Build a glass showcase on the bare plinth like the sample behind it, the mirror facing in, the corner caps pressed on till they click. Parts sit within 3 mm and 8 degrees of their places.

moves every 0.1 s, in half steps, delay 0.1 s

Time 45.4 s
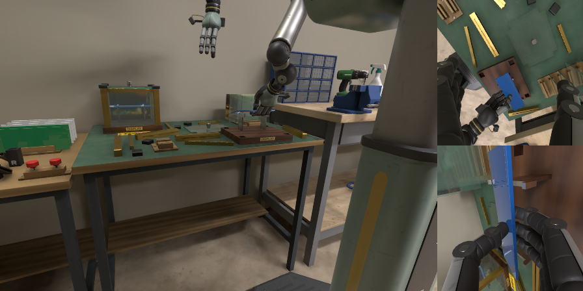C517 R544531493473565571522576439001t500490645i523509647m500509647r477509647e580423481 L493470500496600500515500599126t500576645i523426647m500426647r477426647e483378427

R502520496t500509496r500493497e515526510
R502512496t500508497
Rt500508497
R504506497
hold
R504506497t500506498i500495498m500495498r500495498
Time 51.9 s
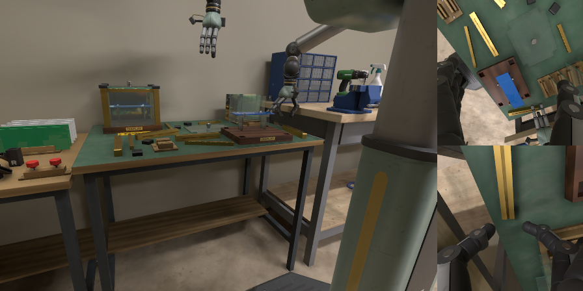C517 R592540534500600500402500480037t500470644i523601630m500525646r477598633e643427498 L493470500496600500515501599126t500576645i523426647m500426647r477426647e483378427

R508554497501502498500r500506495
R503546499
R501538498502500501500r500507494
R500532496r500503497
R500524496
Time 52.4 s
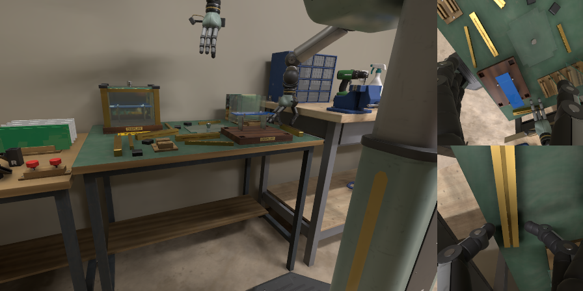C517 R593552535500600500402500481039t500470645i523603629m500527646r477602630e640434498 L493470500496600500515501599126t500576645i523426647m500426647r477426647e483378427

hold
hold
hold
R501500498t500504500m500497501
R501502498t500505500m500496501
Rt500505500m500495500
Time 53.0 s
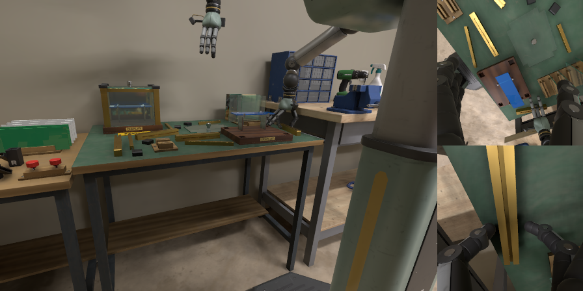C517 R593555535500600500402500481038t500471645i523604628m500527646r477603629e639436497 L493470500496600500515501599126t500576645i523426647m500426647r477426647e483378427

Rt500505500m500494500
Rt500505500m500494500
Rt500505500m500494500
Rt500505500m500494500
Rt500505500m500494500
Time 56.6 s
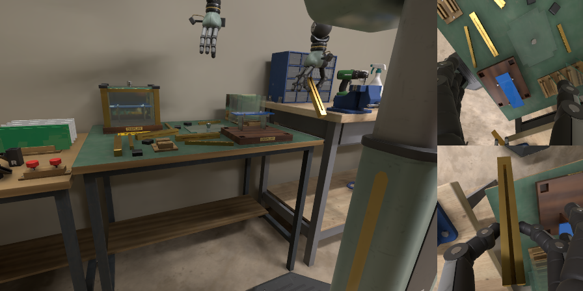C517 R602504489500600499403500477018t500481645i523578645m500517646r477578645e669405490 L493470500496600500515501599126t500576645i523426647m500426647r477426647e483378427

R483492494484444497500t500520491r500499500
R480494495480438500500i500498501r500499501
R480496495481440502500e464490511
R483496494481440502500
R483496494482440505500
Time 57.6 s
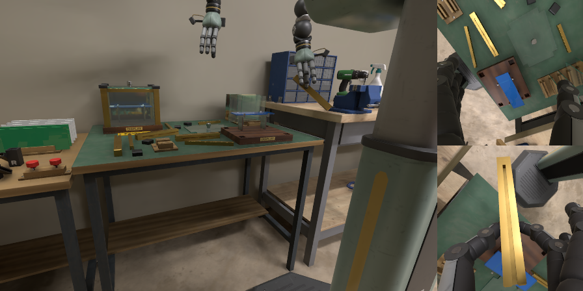C517 R593502486511595472475475407017t500481644i523578645m500516646r477578645e651402495 L493470500496600500515501599126t500576645i523426647m500426647r477426647e483378427

R483498494477444516500
R484500492476442517500
R483500494475444519500
R483498494474446521500
R483498494474446521500
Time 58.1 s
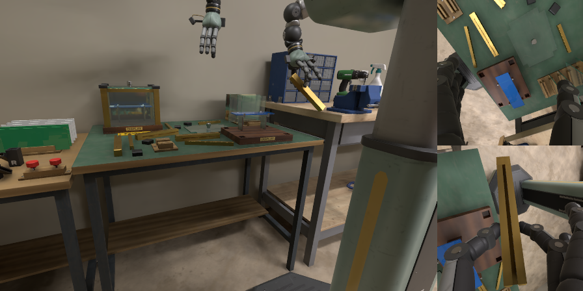C517 R588502485516589458530455416017t500481644i523578645m500516646r477578645e640401496 L493470500496600500515501599126t500576645i523426647m500426647r477426647e483378427

R483498494474446523500
R483500494473446525500
R481500493472450527500e436498496
R483500494471450528500e435496493
R485498495470452530500e437500492
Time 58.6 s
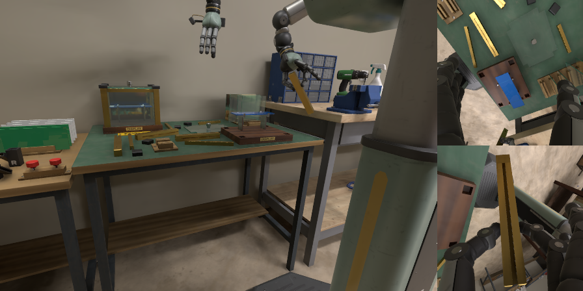C517 R583502484521581445575450456017t500481644i523578645m500516646r477578645e626401496 L493470500496600500515501599126t500576645i523425647m500426647r477426647e483378427

R484498492469452532500e432504490
R484500492468454534500e431504487
R483502494470456535500
R483502494469458536500
R486502493470460535500
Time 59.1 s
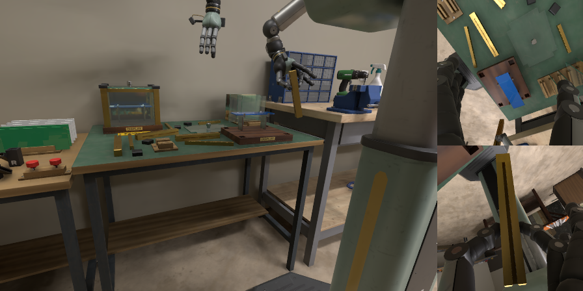C517 R579502482526570434596471507017t500481644i523578645m500516646r477578645e610401493 L493470500496600500515501599126t500576645i523426647m500426647r477426647e483378427

R487506494476470528500e442528483
R491510496484480519500e456542490
R498510495493490510500e472536493
R502506496
R504504495500500500500
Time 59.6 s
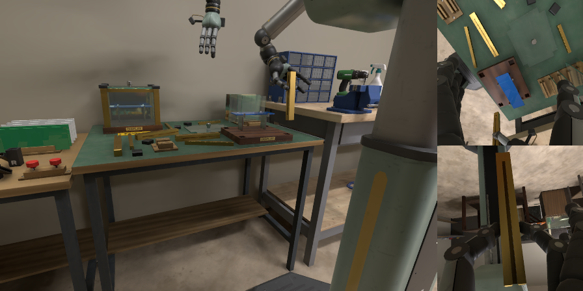C517 R575504482529563428594496534017t500481644i523578645m500516646r477578645e598407491 L493470500496600500515501599126t500576645i523426647m500426647r477426647e483378427

R503504495
hold
R502500496
hold
hold
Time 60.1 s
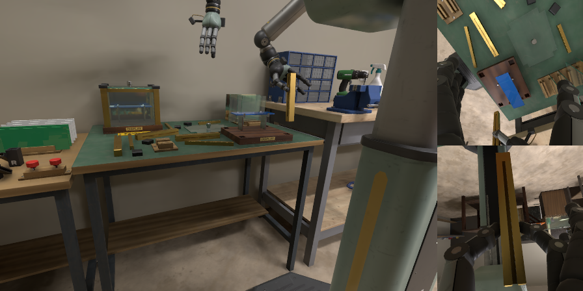C517 R576505482529563428594496534017t500481644i523578645m500516646r477578645e598408491 L493470500496600500515501599126t500576645i523426647m500426647r477426647e483378427

hold
hold
hold
R504498497
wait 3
R503498495505498503500
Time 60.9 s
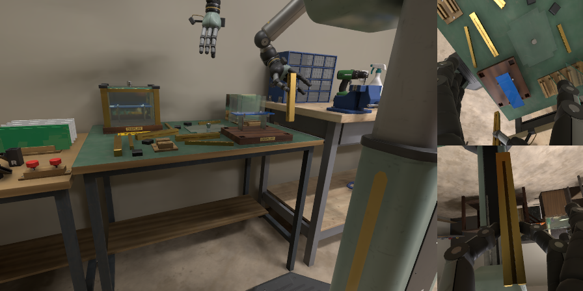C517 R576505482529563428594496534017t500481644i523578645m500516646r477578645e598408491 L493470500496600500515501599126t500576645i523426647m500426647r477426647e483378427

R503496495509496504500
R504496495512494503500
R503496495514494504500
R500494496514496504500
R500494496514496504500
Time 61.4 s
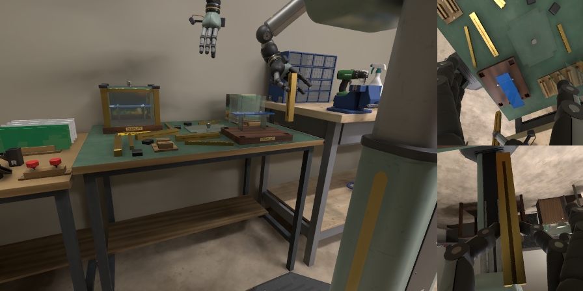C517 R576505481529570434593496538017t500481644i523578645m500516646r477578645e605405493 L493470500496600500515501599126t500576645i523426647m500426647r477426647e483378427

hold
hold
hold
hold
hold
R501498498
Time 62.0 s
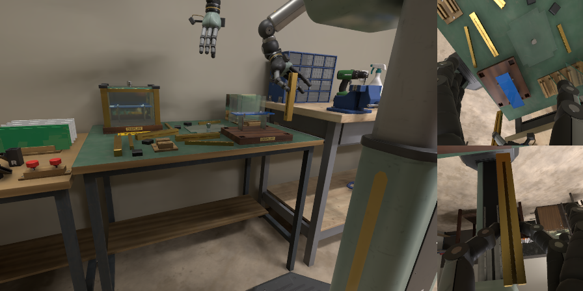C517 R576505481529574439592496539017t500481644i523578645m500516646r477578645e608403493 L493470500496600500515501599126t500576645i523426647m500426647r477426647e483378427

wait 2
R504502495
R507506494
R507508494
R505506494
R504504495
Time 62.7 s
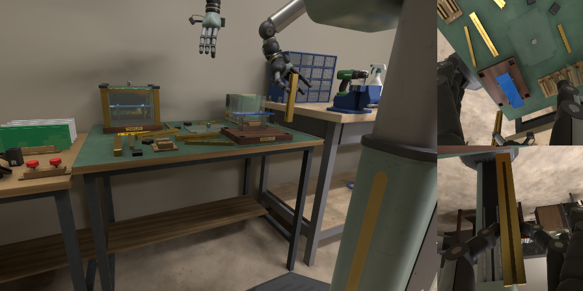C517 R577506481529574439592496539017t500481644i523578645m500516646r477578645e609404494 L493470500496600500515501599126t500576645i523426647m500426647r477426647e483378427

R504504495
R504506497
R502508496
R501508498
R501508498
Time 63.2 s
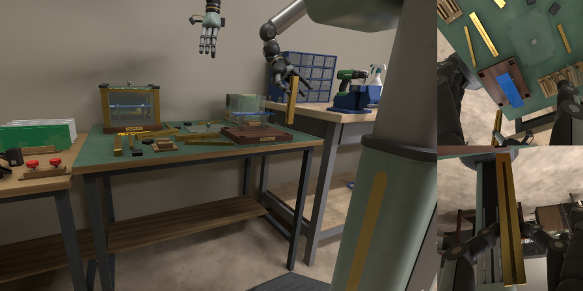C517 R577508481529574439592496539017t500481644i523578645m500516646r477578645e609406494 L493470500496600500515501599126t500576645i523425647m500426647r477426647e483378427

R501506498
hold
hold
hold
R501506498
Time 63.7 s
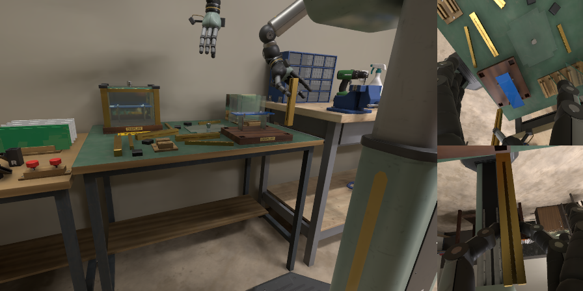C517 R577510481529574439592496539017t500481644i523578645m500516646r477578645e608407494 L493470500496600500515501599126t500576645i523426647m500426647r477426647e483378427

R498514499497500501500
R499520497
R501520498
R502512496
hold
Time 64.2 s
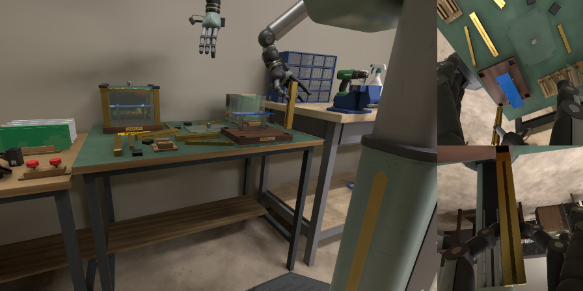C517 R577514481529573438592497539017t500481644i523578645m500516646r477578645e607410494 L493470500496600500515501599126t500576645i523426647m500426647r477426647e483378427

R501498498
hold
hold
R503500499
R503502499
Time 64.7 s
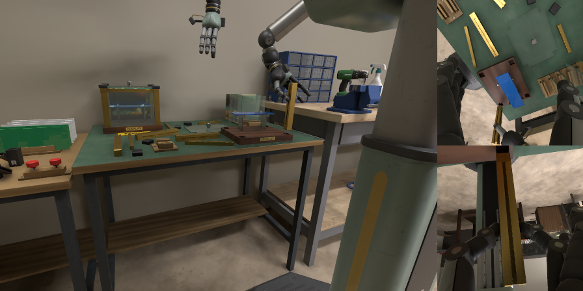C517 R577515481529573438592497539017t500481644i523578645m500516646r477578645e607411494 L493470500496600500515501599126t500576645i523426647m500426647r477426647e483378427

R502502496
hold
hold
R501498498
hold
R501502498
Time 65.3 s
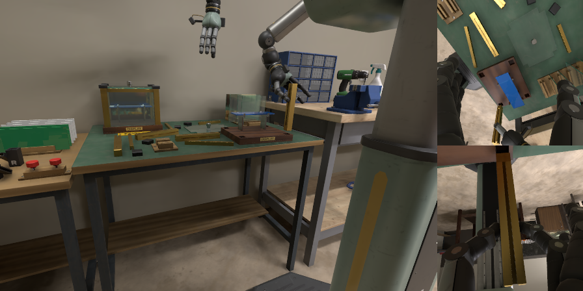C517 R577515481529573438592497539017t500481644i523578645m500516646r477578645e606411494 L493470500496600500515501599126t500576645i523426647m500426647r477426647e483378427

R502504496
hold
hold
hold
Rt500510496m500483493
R501496498t500499500m500499500
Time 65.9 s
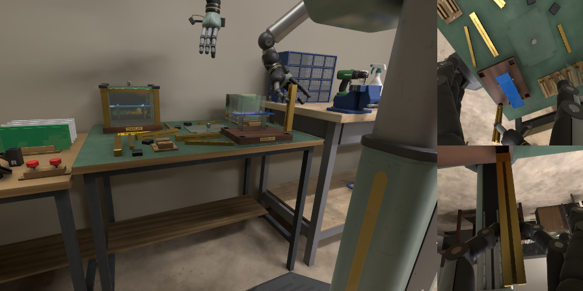C517 R577516481529573438592497539017t500481644i523578645m500516646r477578645e606412494 L493470500496600500515501599126t500576645i523425647m500426647r477426647e483378427

Rm500501500
hold
R502496496t500500499
Rt500499500m500500499
Rt500495500i500502499m500504500r500502499
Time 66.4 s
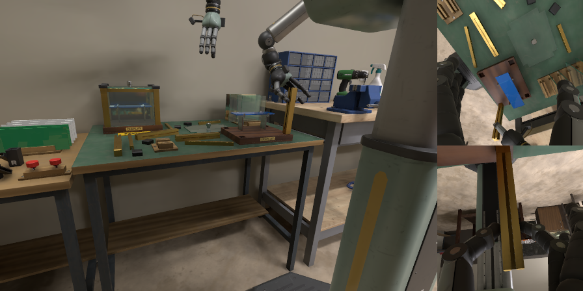C517 R577516481529573438592497539022t500479644i523578645m500519647r477578645e606411494 L493470500496600500515501599126t500576645i523426647m500426647r477426647e483378427

R501494498t500491500i500512493m500509499r500513493
R501470498t500493500i500514492m500508500r500516491
R502444496t500497500i500514492m500504500r500515491
R502434496i500511492r500512492
R502438496i500510492r500508493
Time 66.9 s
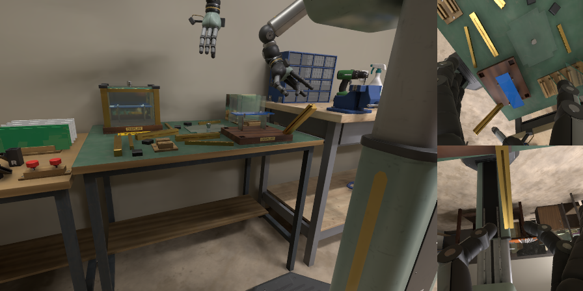C517 R577508481529573438592497539037t500472645i523593637m500526646r477595636e608407494 L493470500496600500515501599126t500576645i523426647m500426647r477426647e483378427

R502460496500500500500i500508494
Rr500504496
Rr500502498
hold
hold
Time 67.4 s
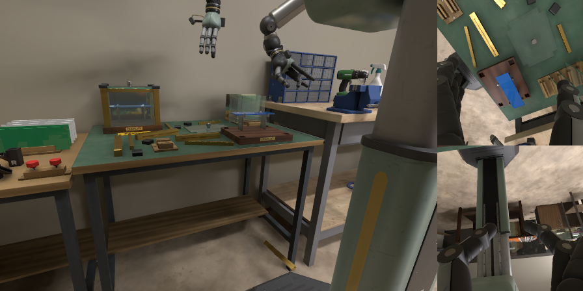C517 R577501481529573438592497539036t500472645i523602629m500526647r477596634e610401493 L493470500496600500515501599126t500576645i523426647m500426647r477426647e483378427

R502498496
Ri500500499
hold
Ri500501499 B501502501
Ri500504496 B504510507
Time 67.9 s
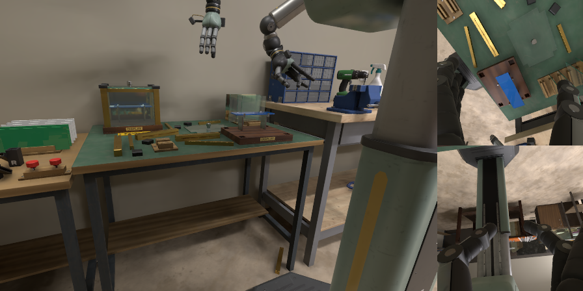C517 R577501481529573438592497539036t500472645i523599632m500526647r477595635e610401493 L493470500496600500515501599126t500576645i523426647m500426647r477426647e483378427

Ri500504496 B509522516
B514535524
Ri500502498 B517544530
B519551536
B522557540
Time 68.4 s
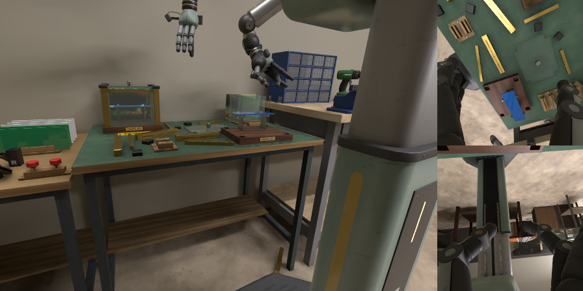C517 R550501479534573441589497546036t500472645i523599632m500526647r477595635e586401494 L465471491496600499507501600126t500576645i523426647m500426647r477426647e464378419

B522558540
B521557540
B520553538
B518546533
B514537526
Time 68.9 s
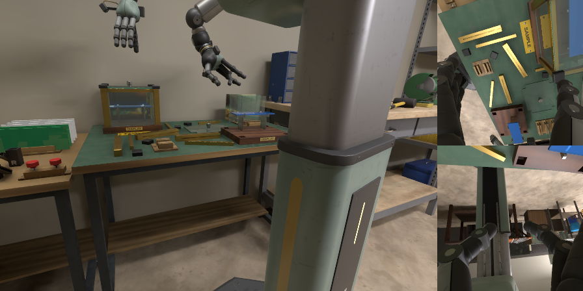C517 R501501469542573447581496559036t500472645i523599632m500526647r477595635e535401489 L415470468496600499492500600126t500576645i523426647m500426647r477426647e426378396

B510527519
B506515511
hold
hold
hold
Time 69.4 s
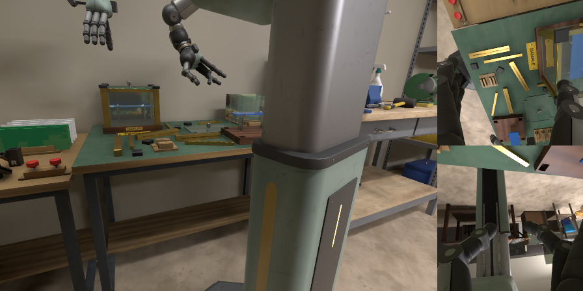C517 R487501464545573449578496563036t500472645i523599632m500526647r477595635e515400485 L401470459496600499487500599126t500576645i523426647m500426647r477426647e411378386

hold
hold
hold
hold
hold
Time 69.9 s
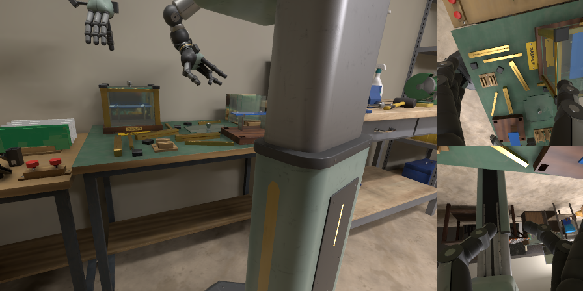C517 R487501464545573449578497563036t500472645i523599632m500526647r477595635e515401485 L401471459496600499487501599126t500576645i523426647m500426647r477426647e411378386

hold
hold
R505510503511512496500t500498500m500502500
R508522506523524493500
R513530510531532490500
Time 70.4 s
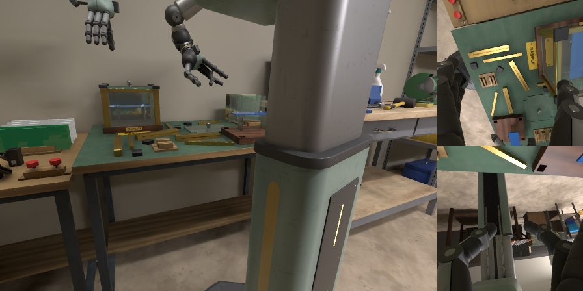C517 R487503465543575450581492557037t500472645i523599632m500527647r477595635e516401486 L401470459496600499487500599126t500576645i523426647m500426647r477426647e411378386

R515536514536538490500
R515538514537540493500
R515538514537542493500
R514538513534546494500
R515538511533546496500
